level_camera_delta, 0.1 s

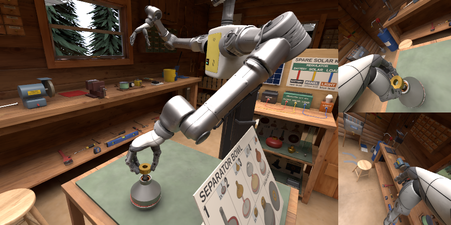R -209 -44 1362, -1 100 0, -99 -1 -12, 104, tips 9 -10 133, 25 112 135, 7 113 135, -11 113 131. L -73 369 493, 1 100 0, 100 -1 -5, 34, tips 14 -25 134, 25 -75 136, 7 -76 135, -11 -71 131. Base. Camera 525, 1 33 94, 100 -2 0

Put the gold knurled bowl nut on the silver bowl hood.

R500500500500500500500 L499500501499499501485t499486497i499508498m500504499 B500500500
